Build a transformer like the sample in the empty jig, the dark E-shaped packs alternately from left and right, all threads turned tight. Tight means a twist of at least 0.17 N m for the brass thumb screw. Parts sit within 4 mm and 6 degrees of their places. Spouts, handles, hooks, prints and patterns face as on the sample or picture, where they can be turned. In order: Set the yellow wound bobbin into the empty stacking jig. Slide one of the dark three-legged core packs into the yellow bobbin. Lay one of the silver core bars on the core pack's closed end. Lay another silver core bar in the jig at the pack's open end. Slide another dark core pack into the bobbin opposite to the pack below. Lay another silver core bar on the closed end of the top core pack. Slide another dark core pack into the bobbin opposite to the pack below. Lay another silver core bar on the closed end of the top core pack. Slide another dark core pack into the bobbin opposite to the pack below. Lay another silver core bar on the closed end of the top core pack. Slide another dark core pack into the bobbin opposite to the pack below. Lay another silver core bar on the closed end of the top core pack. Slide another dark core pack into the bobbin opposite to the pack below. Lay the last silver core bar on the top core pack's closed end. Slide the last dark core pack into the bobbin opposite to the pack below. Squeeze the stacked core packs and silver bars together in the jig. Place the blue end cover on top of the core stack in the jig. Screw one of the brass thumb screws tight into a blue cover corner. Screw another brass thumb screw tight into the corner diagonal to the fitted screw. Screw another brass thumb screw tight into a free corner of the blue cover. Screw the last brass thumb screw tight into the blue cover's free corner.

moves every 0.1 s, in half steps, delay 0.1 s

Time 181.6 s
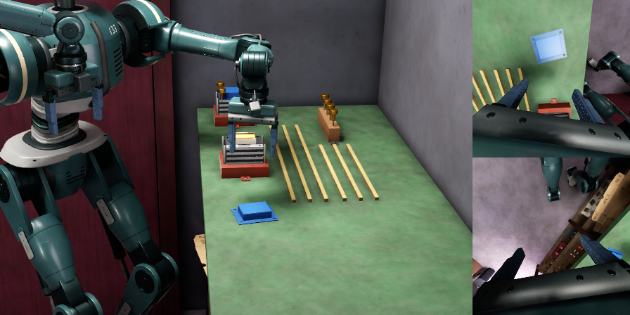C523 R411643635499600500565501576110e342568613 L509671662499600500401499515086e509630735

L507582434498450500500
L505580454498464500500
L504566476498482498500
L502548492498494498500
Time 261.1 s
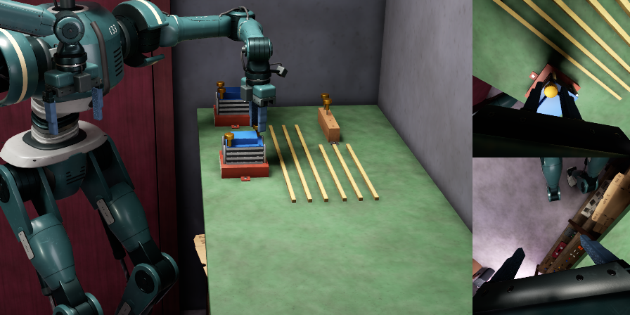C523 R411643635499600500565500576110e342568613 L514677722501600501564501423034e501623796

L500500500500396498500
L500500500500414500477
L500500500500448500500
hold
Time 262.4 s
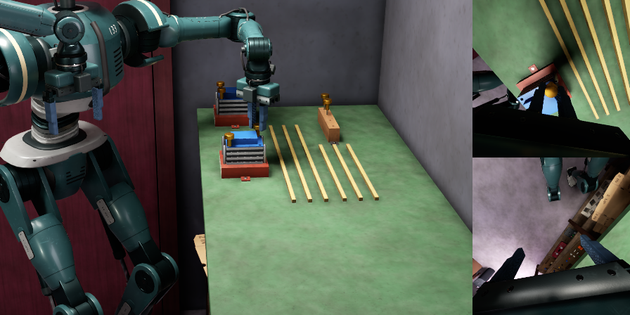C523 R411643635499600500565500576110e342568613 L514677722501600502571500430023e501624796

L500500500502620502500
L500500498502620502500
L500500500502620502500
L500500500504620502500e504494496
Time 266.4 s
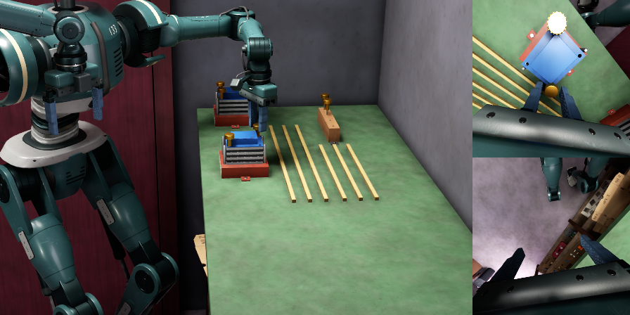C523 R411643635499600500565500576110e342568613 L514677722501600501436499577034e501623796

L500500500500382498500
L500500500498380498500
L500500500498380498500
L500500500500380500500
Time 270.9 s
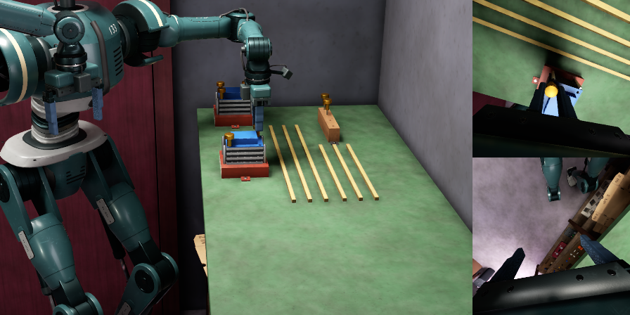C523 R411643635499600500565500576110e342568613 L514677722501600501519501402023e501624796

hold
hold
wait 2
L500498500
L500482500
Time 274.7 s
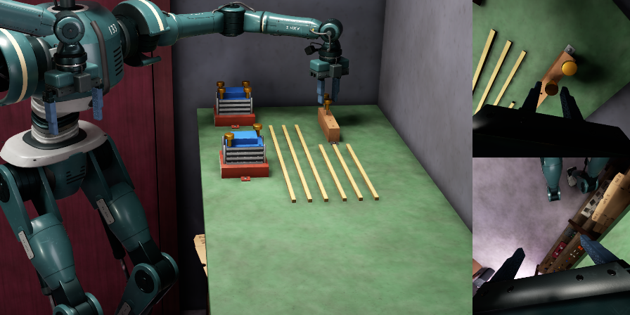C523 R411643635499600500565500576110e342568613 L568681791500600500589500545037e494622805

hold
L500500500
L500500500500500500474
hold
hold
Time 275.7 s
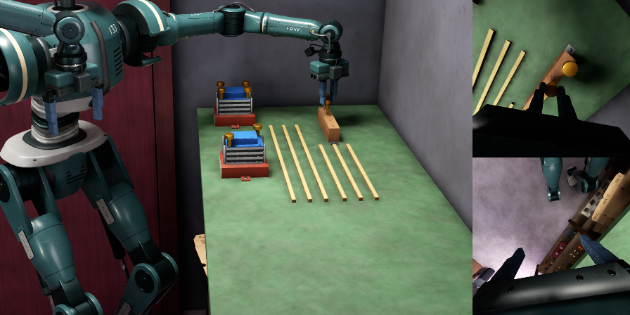C523 R411643635499600500565500576110e342568613 L568682791500600500590500545023e494622805

L500460502
L500442500
L500428500
L500420500
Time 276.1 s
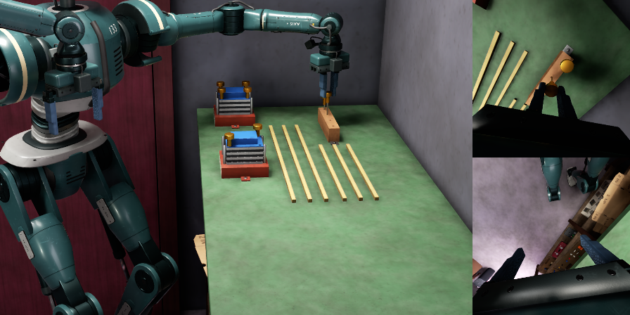C523 R411643635499600500565500576110e342568613 L568674791500600500589500545023e494621805

L494420492500502500500
L482424482500506500500
L466436466500514500500
L449452455500520500500
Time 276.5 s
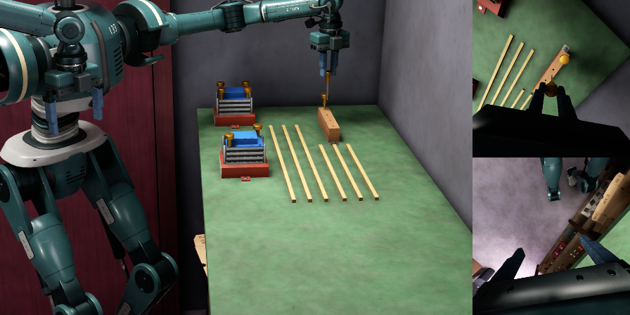C523 R411643635499600500565501576110e342568613 L566658789500600500590500543023e495619805

L437470441500524500500
L429488435500526502500
L425498431500528502500
L423502429500528502500
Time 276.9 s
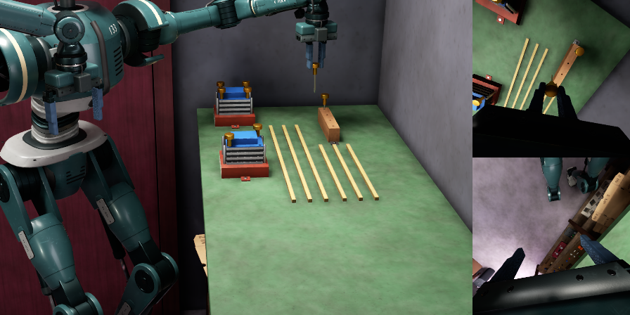C523 R411643635499600500565501576110e342568613 L554651778501600500596499527023e490617810

L423502429498528502500
L423500429498528502500
L423502429500528502500
L425502429500528502500
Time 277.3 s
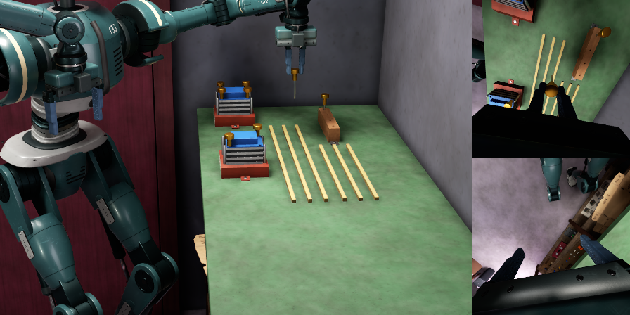C523 R411643635499600500565501576110e342568613 L538651763501600500600499507023e486616813

L425502429498528502500
L425500429498530500500
L425500429500530500500
L423502429500528502500
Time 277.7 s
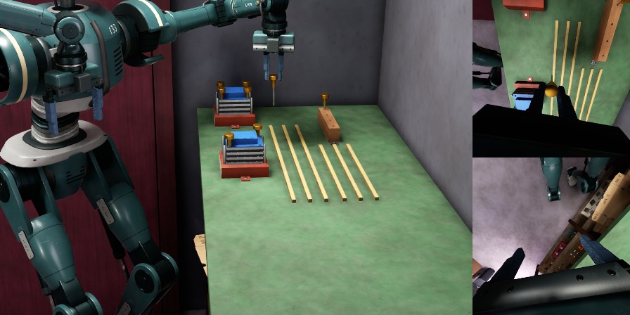C523 R411643635499600500565501576110e342568613 L523651748501600500599499487023e488617812

L425502429500528502500
L425500431498528502500e539508455
L427504433498528502500e539506451
L433514437500526500500e539508447
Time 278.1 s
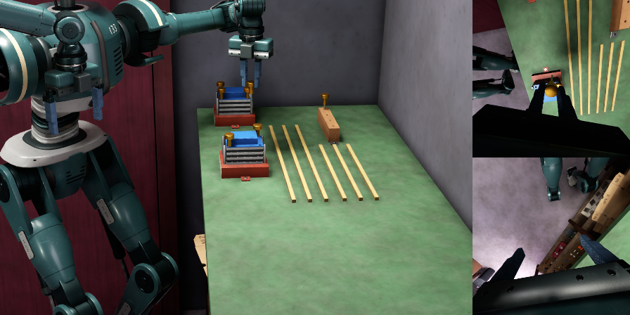C523 R411643635499600500565500576110e342567613 L507651733501600500594499466023e496619804

L443528447500522500500e533512452
L457538461500516500500
L474538476500510502500
L488532488
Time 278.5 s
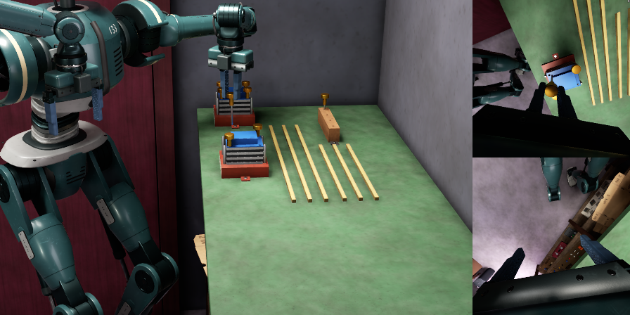C523 R411643635499600500565501576110e342568613 L495656722501600501587499452023e503622794

L498520498
L500508500
hold
L500500500
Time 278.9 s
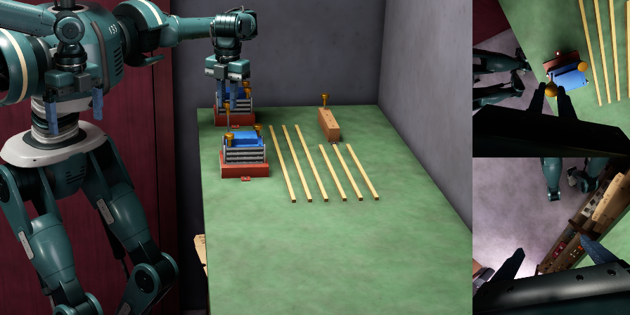C523 R411643635499600500565500576110e342568613 L493661721500600500587500450023e503623793

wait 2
L502504500504500502500
L502506500
L502510500502500502500
L500510500
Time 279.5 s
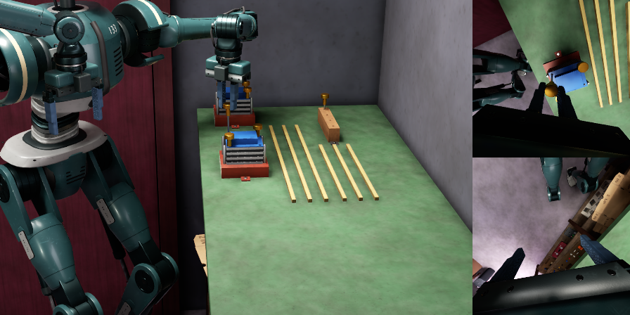C523 R411643635499600500565500576110e342568613 L493662721499600502587502450023e503623792

L500512500
L500512500
L500510500
L500510500
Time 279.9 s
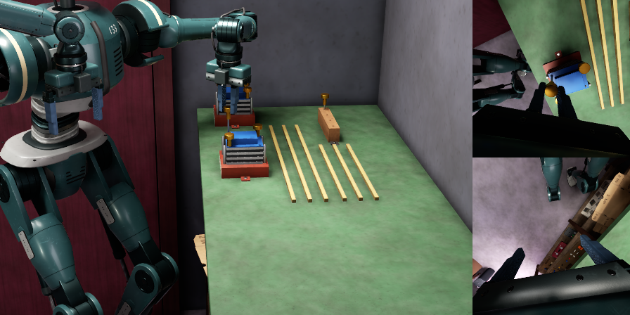C523 R411643635499600500565500576110e342568613 L494664721499600502587502450023e503624792

L500510500
L500512500
L498512502
L498510502
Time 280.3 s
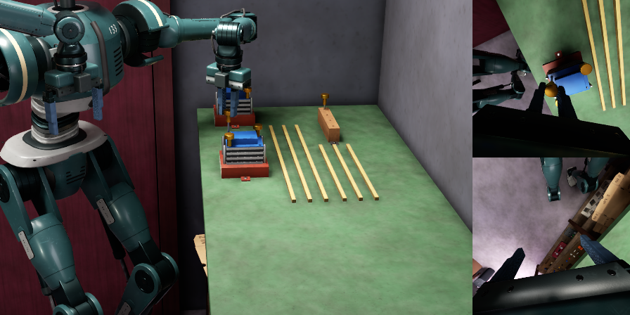C523 R411643635499600500565500576110e342568613 L494667721499600502587502450023e503625793

L500510500
L502510500
L500510500
L500512500
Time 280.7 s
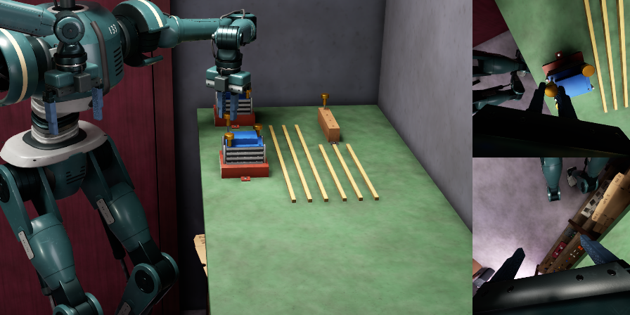C523 R411643635499600500565500576110e342568613 L494669721499600502587502450023e502625793

L500512500
L500510500
L500510500
L500512500
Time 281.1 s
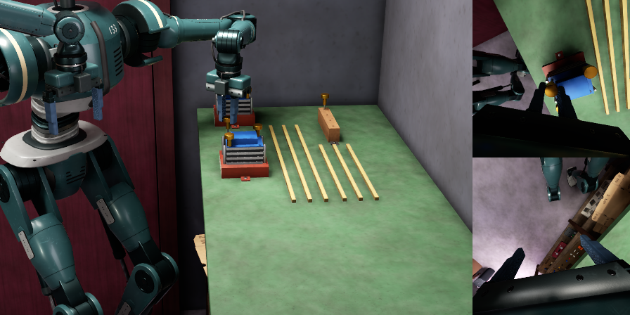C523 R411643635499600500565500576110e342568613 L493672721499600502587502450023e502626794

L500512500
L500510500
L500510500
L500510500
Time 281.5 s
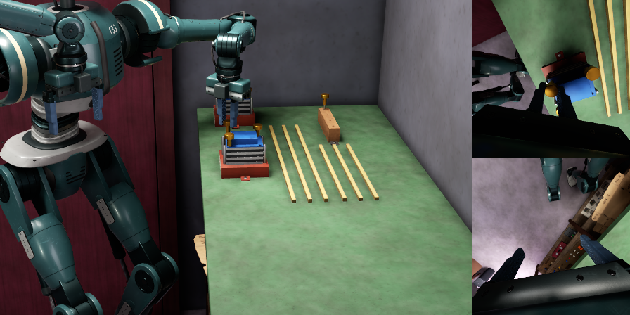C523 R411643635499600500565500576110e342568613 L493674721499600502587502450023e502627794

L500510500
L500508500
hold
L500502500
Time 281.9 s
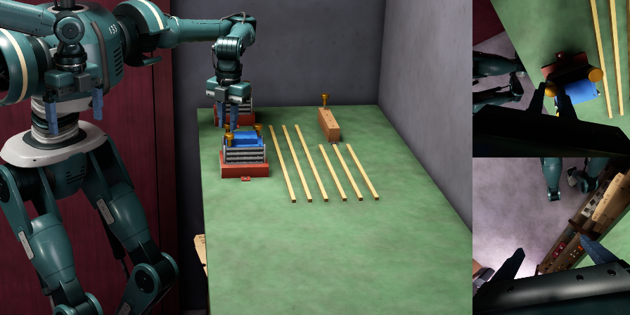C523 R411643635499600500565500576110e342568613 L493676721499600502587502450023e502627794

hold
hold
L502500502500532500500
L502500502500568502500
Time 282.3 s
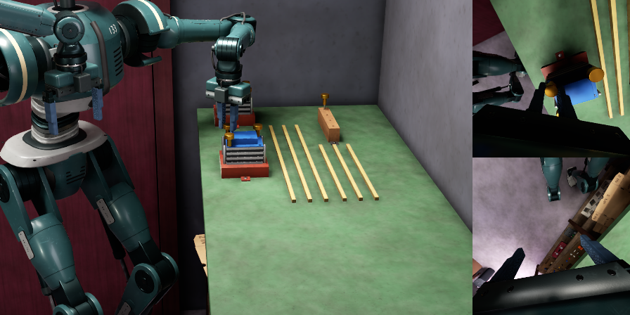C523 R411643635499600500565500576110e342568613 L493676721499600502585502448023e502627794

L502500502500596502500
L502500500498610502500
L502500500498616504500
L502500500498618504500e500494500
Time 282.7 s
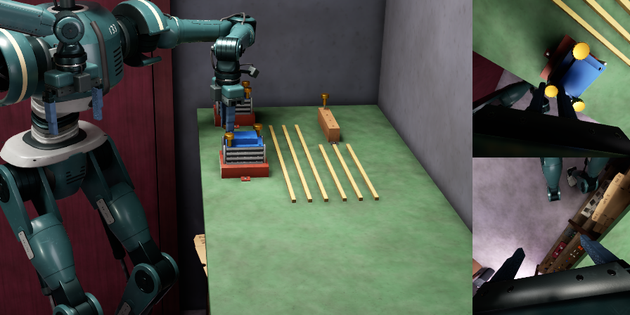C523 R411643635499600500565500576110e342568613 L493676721499600502532502405023e502627794

L502500500498618502500
L502500500498618502500
L502500498498618502500
L502500498498620504500
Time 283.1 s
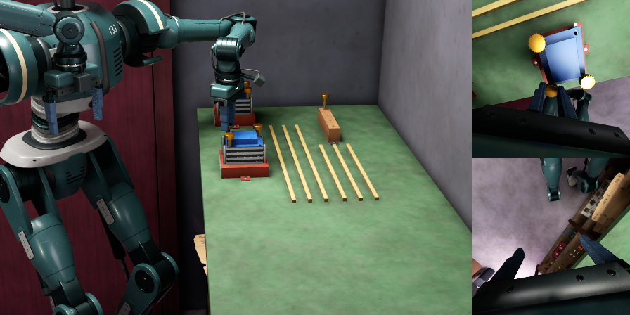C523 R411643635499600500565500576110e342568613 L493676721499600503450502413023e502627794

L502500498496618504500
L502498498496618504500
L502498496496618504500e498494506
L500498496496620506500
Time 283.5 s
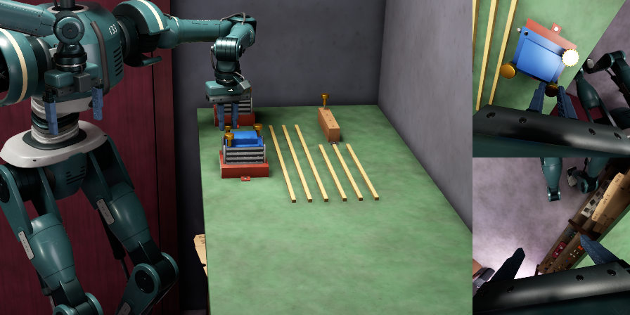C523 R411643635499600500565500576110e342568613 L493676721500600503402501480023e502627794

L500498496498618506500
L500498496498618506500
L500498498498620506500
L498498498498618506500
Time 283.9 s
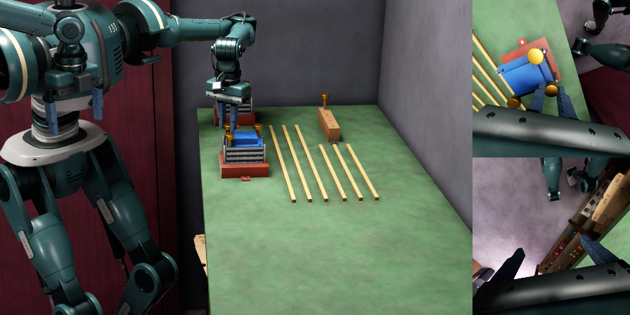C523 R411643635499600500565500576110e342567613 L494676721500600503420499560023e502627794

L498498498498618506500
L498498498500618504500e504492498
L498498498500618504500
L498498498500616504500
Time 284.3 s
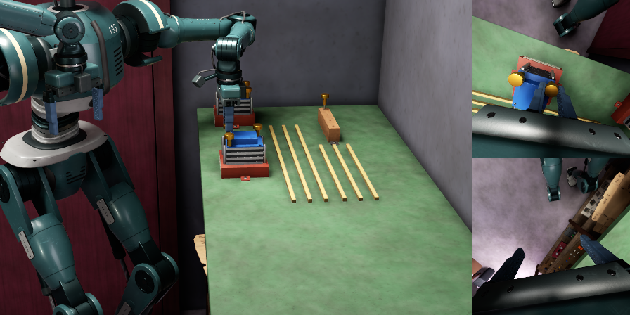C523 R411643635499600500565501576110e342568613 L494676721500600502493498600023e502626794

L498498500500616504500
L498498500498618504500
L498498500498618504500
L498498500498616504500
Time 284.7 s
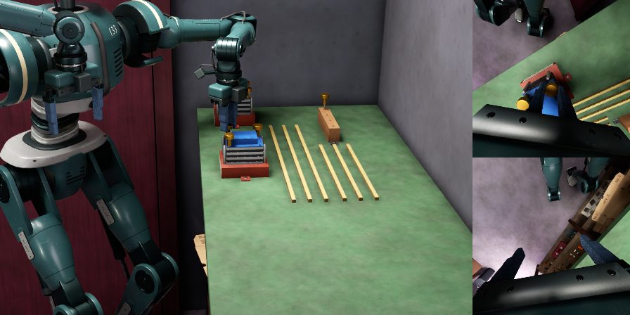C523 R411643635499600500565500576110e342568613 L494677721500600502571498571023e502626794

L498498500498602504500
L498500500500584504511
L500500502500548504500
L500500500500510504500
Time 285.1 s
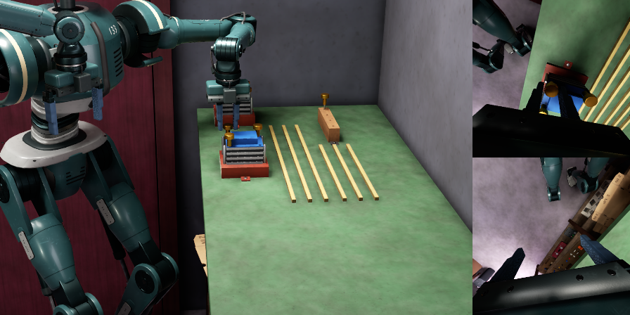C523 R411643635499600500565500576110e342568613 L493676721500600503599500511034e502627794

L500500500500468500500
L500500500500436498500
L500500500502408498500e500496502
L500500500502390498500
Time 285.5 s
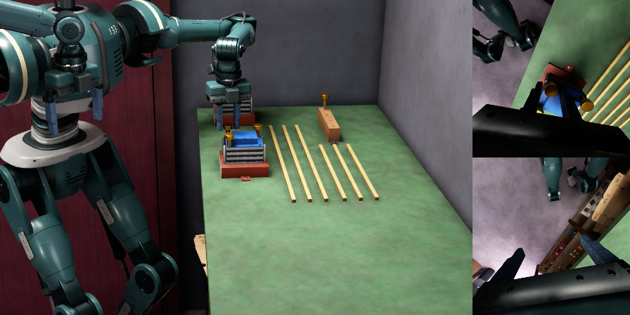C523 R411643635499600500565500576110e342568613 L494676721499600502592500539034e502627794

L500500500502384498500
L500502500500382498500
L500500500500380498500
L500500500502380498500
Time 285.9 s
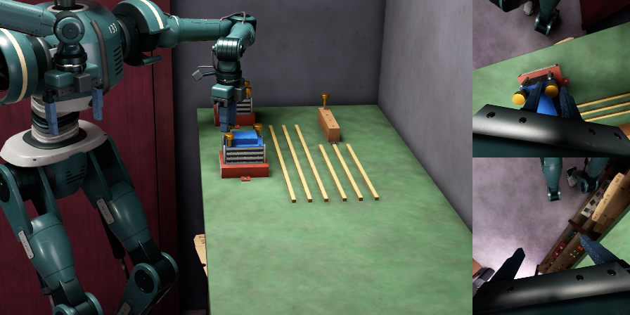C523 R411643635499600500565500576110e342568613 L494677721499600502521498598034e502627794

L500500500502382498500
L500500500502382498500e500496502
L500500500502380498500
L500500500502380498500
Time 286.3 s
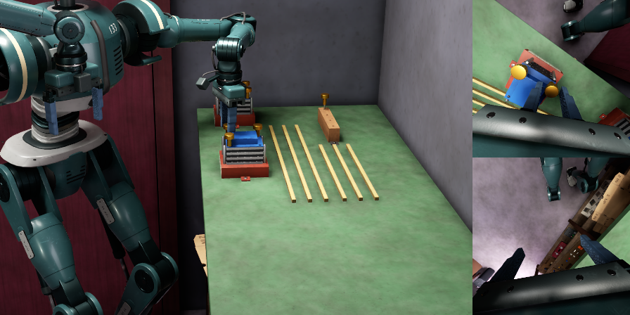C523 R411643635499600500565500576110e342567613 L494676721499600502449497586034e502627794

L500502500502382498500
L500500500502380496500
L500500500502380496500
L498500500502382498500e502492500
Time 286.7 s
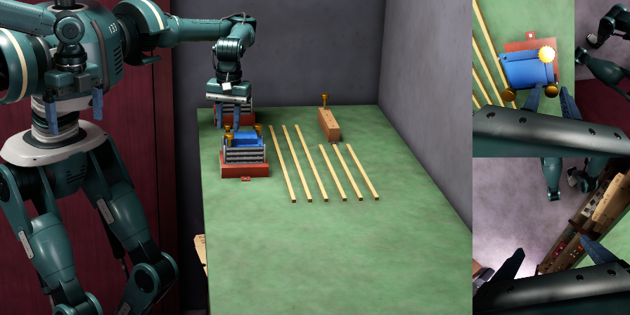C523 R411643635499600500565500576110e342567613 L494677721499600502400499506034e502627794

L500500500502382498500
L500500500502380498500
L500500500502380498500
L500500500502380496500
